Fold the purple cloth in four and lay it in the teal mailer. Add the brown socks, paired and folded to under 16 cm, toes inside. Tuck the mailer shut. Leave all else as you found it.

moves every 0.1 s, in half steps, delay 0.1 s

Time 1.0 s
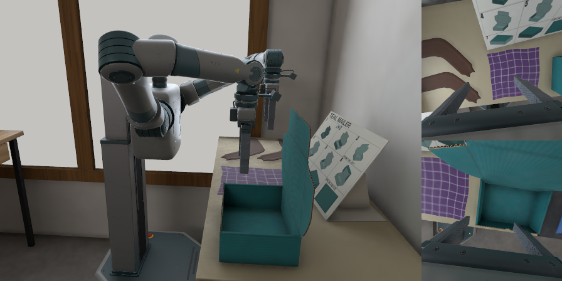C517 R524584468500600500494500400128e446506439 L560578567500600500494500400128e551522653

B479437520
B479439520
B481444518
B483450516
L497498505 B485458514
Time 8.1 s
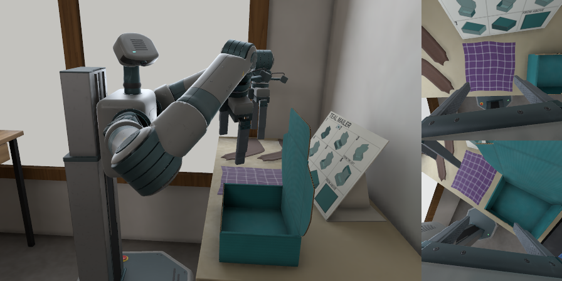C517 R515568463498595532527532409128e472546384 L544578536500600500504500400128e525522618

R511484551479516505500
R509484548480516503500
R506486544481516501500e547444545
R504486540483516502500e540446544
R503486538484516501500e535448541
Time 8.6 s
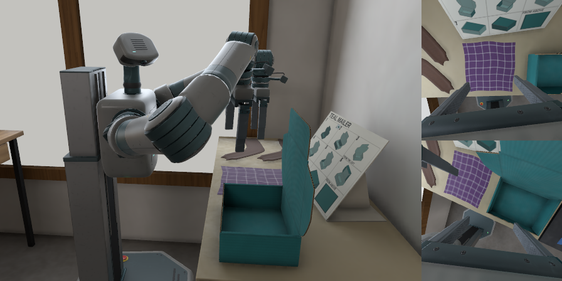C517 R517565473497598519515519403128e484534393 L544578536500600500504500400128e525522618

R501488532484514501500e533454540
R500488530485512499500e528458537
R500490525487512500500e524464535
R501490523488510498500e520468531
R500492521489510499500e517472527
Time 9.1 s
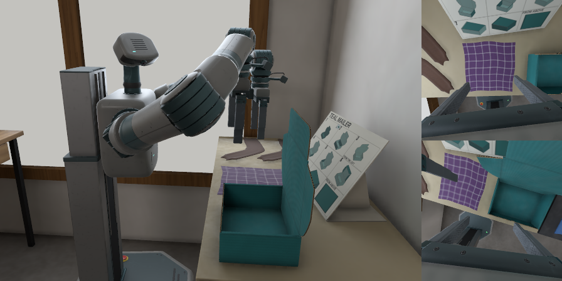C517 R518562480498600507505508400128e490524401 L544578536500600500504500400128e525522618

R500492518492508498500
R499494515492506498500
R499496511495506497500
hold
R497496505498502499500
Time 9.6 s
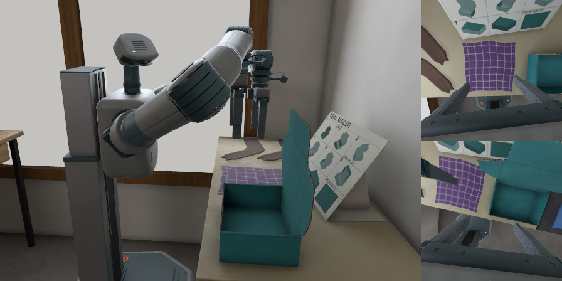C517 R519561483499600501500501400128e493519406 L544578536500600500504500400128e525522618

hold
hold
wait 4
R496496503
hold
hold
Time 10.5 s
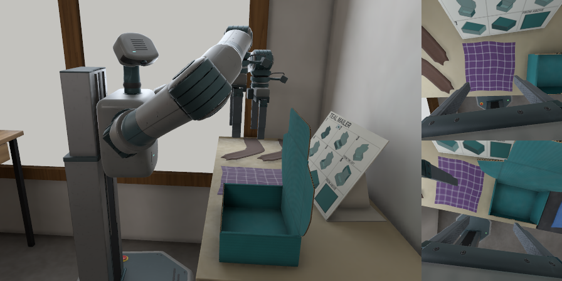C517 R519561483500600501499501400128e493518406 L544578536500600500504500400128e525522618

R495512527500500500493 L506508510500502500493
R495528552500502500481 L517520520500502500481
R496548586 L531534532500504500500
R498562607500504500488e563480574 L539542541500506500488
R498570621500504500500 L544548546
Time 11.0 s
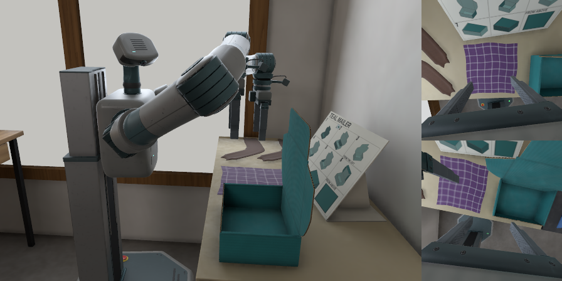C517 R518566492500600500498500400097e497517410 L548582539500600500503500400098e526524620

R496572624500504500488 L546548547498506499488
R495572626501504498500 L547550545498506499500
R494572628501504498488 L547550545500506500488
R494574628503504499500 L547550545501508498500
R496574629503504499488 L546550547501508498488
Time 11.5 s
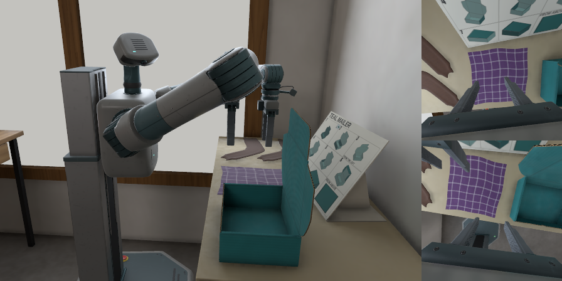C517 R518581517500600499495499400073e512513430 L557592548499600500498500400073e528532626

R497574627502504501500e564508628 L546550547
R497574627502504501489 L547550545500506500489
R497574627503504499500 L548550546500506500500
R497574627503504499492 L547550545500506500492
R495574626501504498500 L547550545499506497500
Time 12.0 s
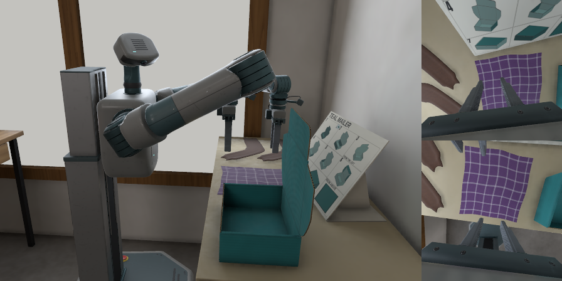C517 R517596542499600499492499400042e525514457 L567603557499600500493500400042e529540632

R497572627501504498500 L547550545499506497500
R497574627501504498500 L547550545499506497500
R497570622e521542628 L545548544
R497560605 L538540536
R497546580503502499500 L528530528501502498500
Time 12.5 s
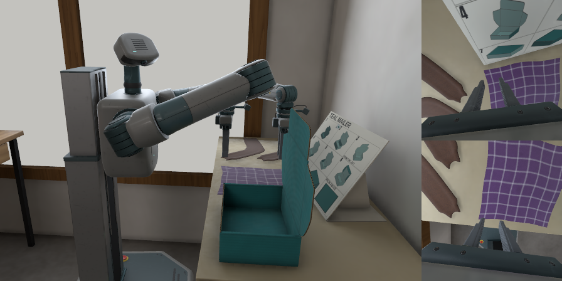C517 R517612568500600498490498401042e532521486 L577613566500600499490499401042e529548636

R497526548 L517518516
R500512522
hold
R500500500
hold
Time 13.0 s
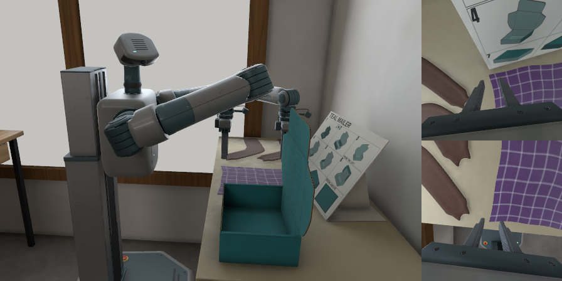C517 R516616576500600499489499401042e532525497 L580617569500600500489500401042e529550637

hold
hold
R499498497 L496496498
R500498496 L496494495
hold
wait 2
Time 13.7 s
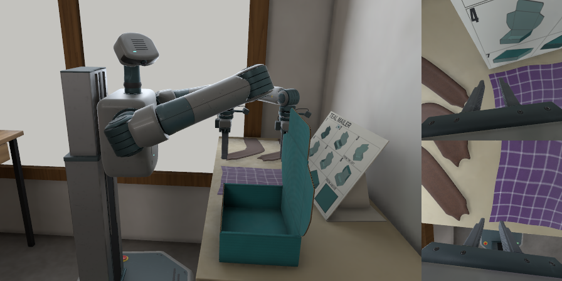C517 R517616576500600500489500401042e532525496 L580616569500600500489500401042e529550637

hold
R499524493 L497526494
R500550491 L494552490
R500566491 L493568492e508536493
R499562493 L496564495e505530496
R497546496 L498546499
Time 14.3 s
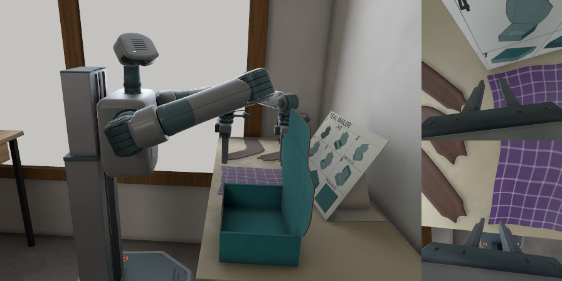C517 R517623575500600500489500401042e534529496 L579623568500600500489500401042e529554637

R496530498e504516505 L498528499
Re503506504 L498512499
R499508497500500500491 L499508497500500500491
R498508495 L498508495
R498508490502500501490 L497508489502500501483
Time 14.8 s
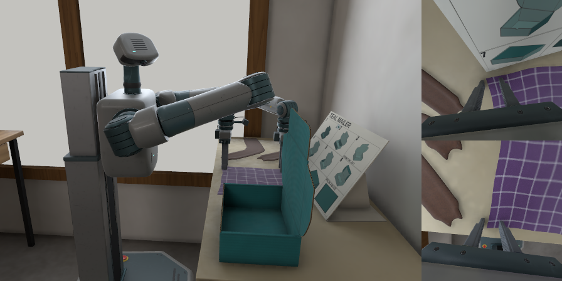C517 R517628574500600499489499401034e535532497 L579628568501600499489499401041e530556637

R497508485 L496508486
R498508483503500499490 L497508485502500501490
R497508480 L496508482502500501490
R496508482500500500493 L496508482502500501495
R497508480500500500493 L497508480
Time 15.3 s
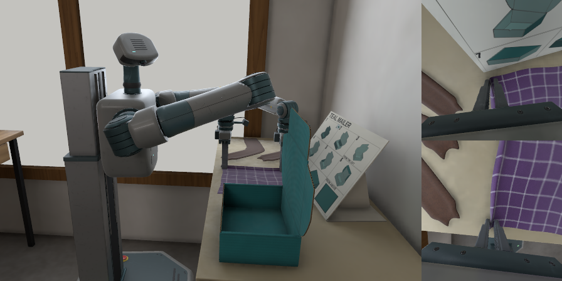C517 R517628572500600500489500401013e535531495 L579628566501600500489500401013e530556635

R496508482 L496508482500500500495
hold
hold
hold
R498508495
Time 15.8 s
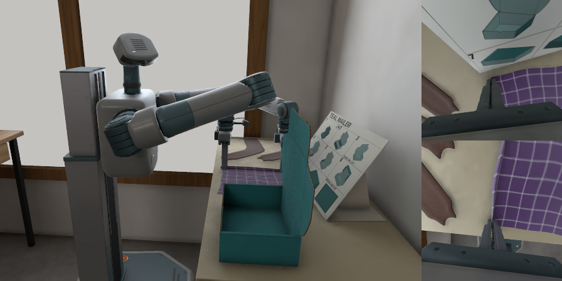C517 R516628570500600500489500401004e535531493 L579628563501600500489500401003e531556633

L497508496501500503500
hold
hold
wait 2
L496508498500500500500
hold
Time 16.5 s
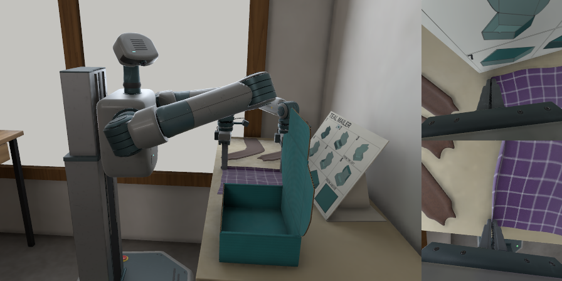C517 R516628570500600500489500401004e535531492 L579628563500600500489500401003e531556633

hold
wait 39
R499486502 L498486504
R498462508 L499460511
R500428521500500500495 L501428523
R500402534 L500400534
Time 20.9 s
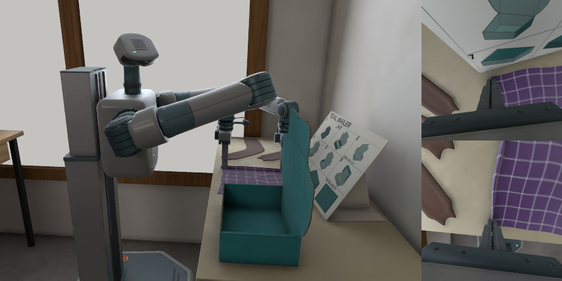C517 R517627570500600500489500401003e535530492 L579627563500600500489500401003e531555634

R500390543 L501390541
R503392547 L504390545
R504410540e480460526 L504408540
R502430530e483468520 L501430532
R500458518 L500458518
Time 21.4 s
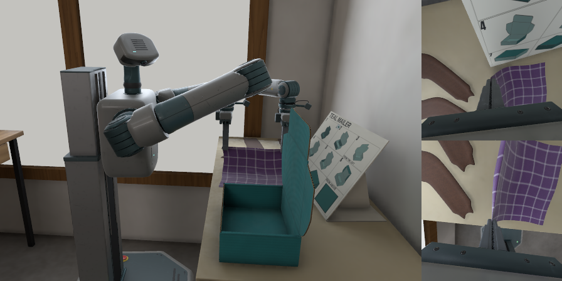C517 R517607578500600500489500401002e530521496 L580607571500600499489499401003e527545639

hold
R499492502 L499492502
hold
hold
hold
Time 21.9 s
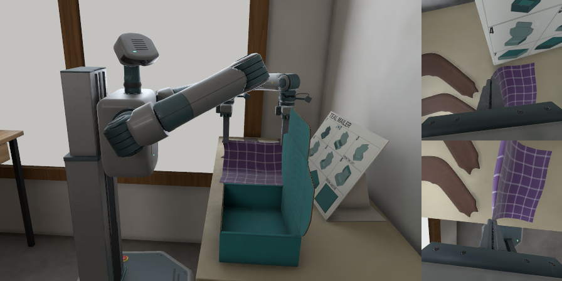C517 R518601580500600500489500401002e529518498 L580601574500600500489500401003e526542640

R496504478 L497504476
R494510452 L494510452
R492518421 L492518421
R491526401 L491524401
R490534391 L490534391
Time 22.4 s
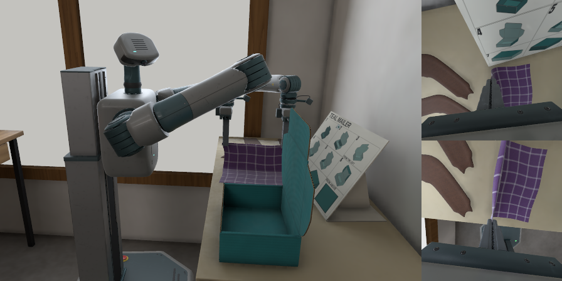C517 R517603573501600500489500401002e529518493 L580603566500600500489500401003e528542635

R488542390e507518404 L490542391
R488552394e507524409 L490552395
R489560400e506530415 L489560400
R490570407 L491570405
R491576414 L491576414
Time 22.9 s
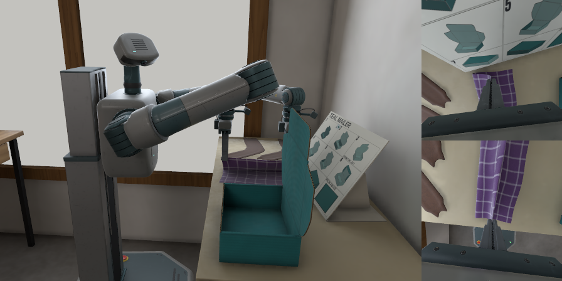C517 R516613551500600500489500401002e531521473 L578613545500600500489500401003e533547619

R490568434 L492568433
R493552453500500500525 L493552453500500500525
R494530477 L497530476
R497514489 L497514489
hold
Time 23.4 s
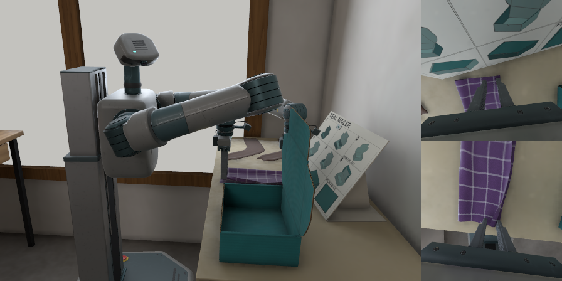C517 R514625540500600501489501401027e533529463 L577625533499600500489500401028e535554607

R497500496 L496500498
R497500485 L497498485
R495498470 L493498469
R494498456 L493498453
R493496449 L491496448
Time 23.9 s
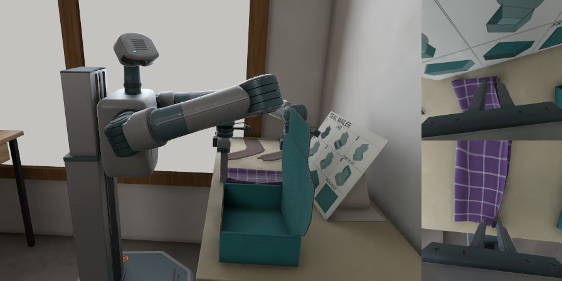C517 R514625537500600500489500401027e532529460 L577625530500600500489500401028e536555605

R493488462 L493486462
R496476482498498499503 L495472484499498497503
R496468498498488499500 L489444508501488498500e495462504
R500464504498476499504 L483420527503474499500
R503460504499460502500 L486404565504458500500
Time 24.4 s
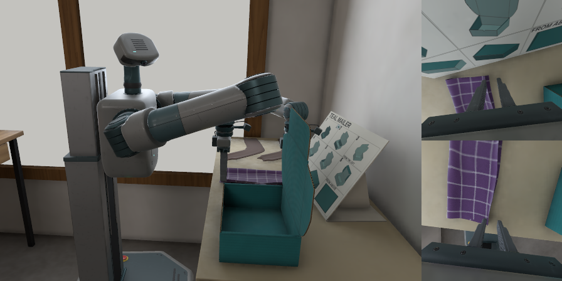C517 R514622531501600500492500400035e530528453 L576620525500600500492500400031e535553600

R509454505500450500504 L494404605505446498504
R518454509500442500500 L513430643508438497500
R526456516500440500504e496494500 L526462665508436497503
R533466519498440499500 L539490676508434497500
R539472520498440499504 L546504680508434497503
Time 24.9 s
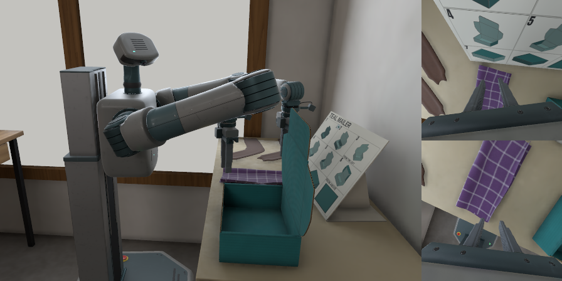C517 R517613533500600500528500404043e529526451 L577606549501600505531504405038e532541615

R542482522498438499500 L548508679508436497500e478504597
R544488523500438500504 L547510678509436496503e475502591
R547494522500438500500 L547512678510436494500e474504584
R547498522500440500504 L547512678508434493500e472506578
R549502523500440500500 L548512679509434491500e475512568
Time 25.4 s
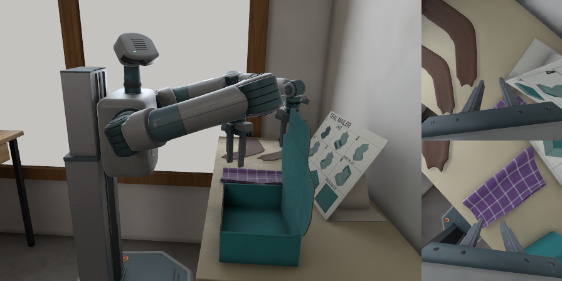C517 R526610537500600500566500425055e530528454 L587608585500599511570508429044e527541637

R549504523501440498504 L548512679509436491505e478514559
R547506522501438498500 L547512676510436489500
R547506522501438498500 L547512676510436489500
R545508521500440500500 L547512676508436489500
R547508522499442497500 L547512678508438489500
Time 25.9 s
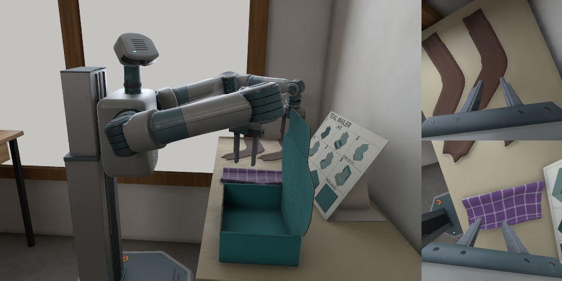C517 R536611542499600500592500460059e533534457 L597611622500599516595506469049e522544650

R547508522501450498500 L547512676508448489500
R545506521501462498500 L546512671507460490500
R539506516500476500500 L539510645505476494500
R529504513 L528506610505488496500
R517502507 L517500566
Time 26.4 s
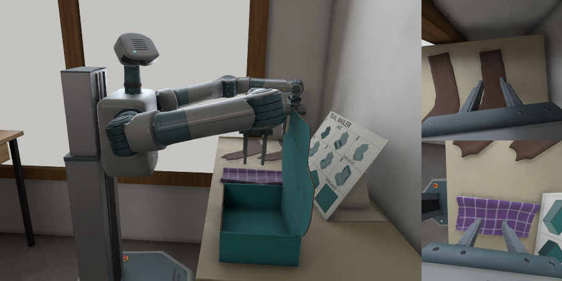C517 R545613546499600500599501487059e536539462 L606614653499598519600501499049e521548653

L507498531
hold
hold
hold
R505536496e504520500
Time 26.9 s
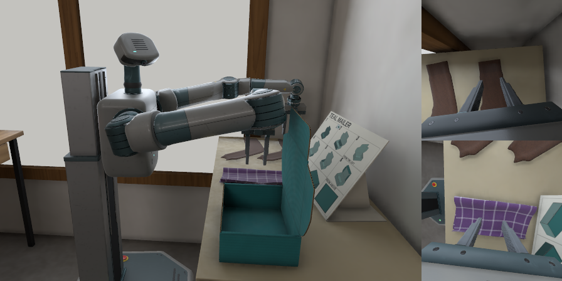C517 R547613547500600500599500489059e536540464 L608614662500598520600500501049e522550652

R509572491e509540500
R507588490
R504576493501498498500
R499550497
R498530499
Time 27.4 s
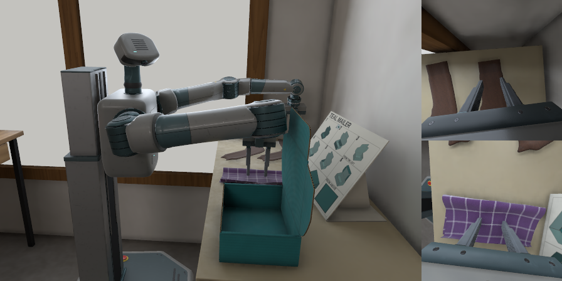C517 R548627547500600500599500490059e538546463 L608614662500598521600500500049e522550652

R498514499
R498510499500500500490
hold
hold
hold
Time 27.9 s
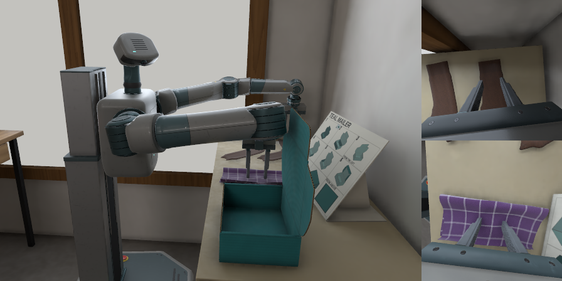C517 R548628547500600500600500490059e538548463 L608614662500598521600500500049e522550652

hold
hold
hold
hold
R499510497500500500490
hold
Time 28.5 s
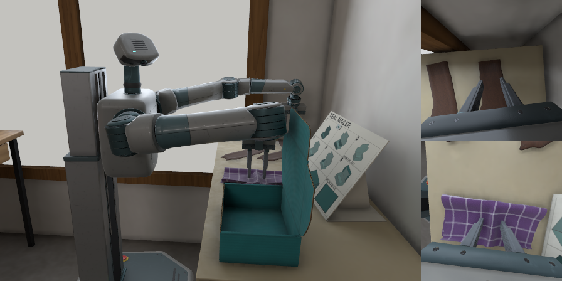C517 R548628547500600500600500490049e538548463 L608614662500598521600500500049e522550652

R499510497500500500497
hold
R499510497500500500490
hold
R497510496500502500490
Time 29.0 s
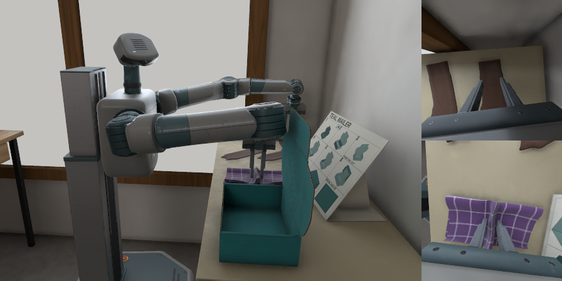C517 R548628547500600500600500490028e538548463 L608614662500598521600500500049e522550652

hold
R497510496500500500497
hold
R499510497500500500492
hold
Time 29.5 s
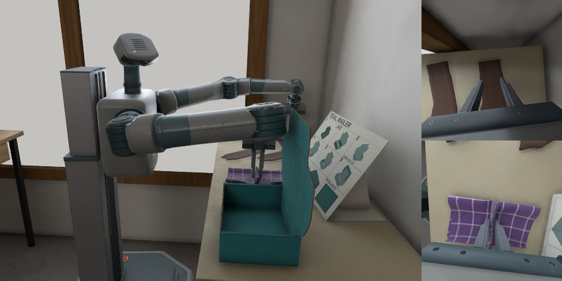C517 R548628547500600500600500490016e538548463 L608614662500598521600500500049e522550652

R499510497500500500495
R497510496500500500495
R497506496
R497482496
R496452498
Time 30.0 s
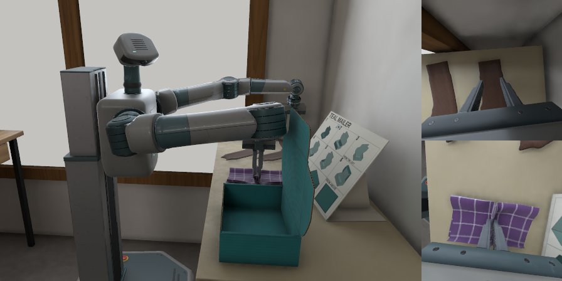C517 R548628547500600500599500490007e538548463 L608614662500598521600500500049e523550652

R498410499
R498378499e485430503
R497360496
R494358490500504500500
R491364470500526500500
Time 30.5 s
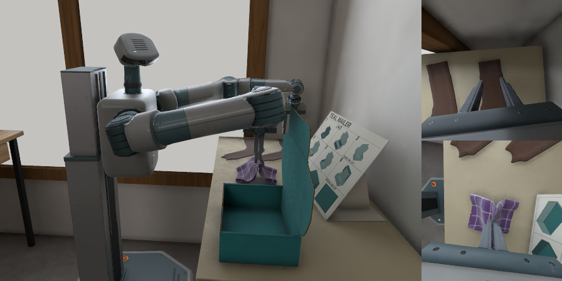C517 R548608547500600500599500490004e536538462 L608614662500598521600500500049e522550652

R484376444500554500500e462424455
R476400413500588500500e450426427
R467420390500610500500e441434406
R466436376499624502500e432444392
R464444370499630502500e425450388
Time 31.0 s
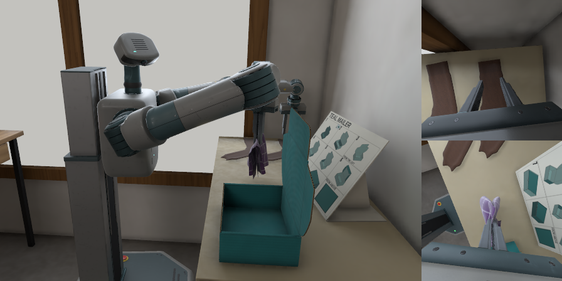C517 R545586532501600500583499444004e527522451 L608614662500598521600500500049e522550652

R465446369501632503500e418456389
R464450370499630502500e415462395
R470458389500610500500e426472414
R476468417500584500500
R483480450499552502500
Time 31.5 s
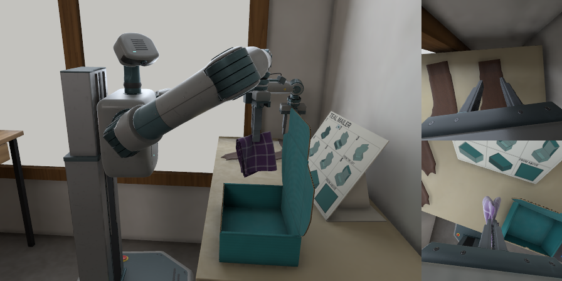C517 R539576507501600500510500401004e511513429 L608614662500598521600500500049e522550652

R492490476
hold
hold
hold
hold
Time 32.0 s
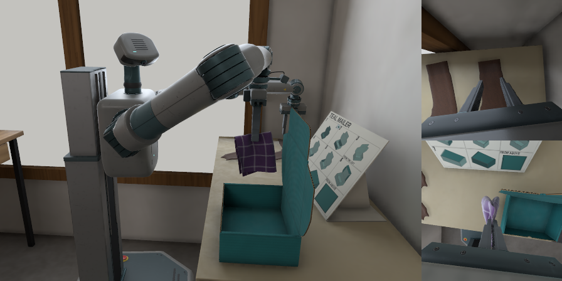C517 R538575503500600500493500400004e506512424 L608614662500598521600500500049e523550652

hold
hold
hold
R496498500
hold
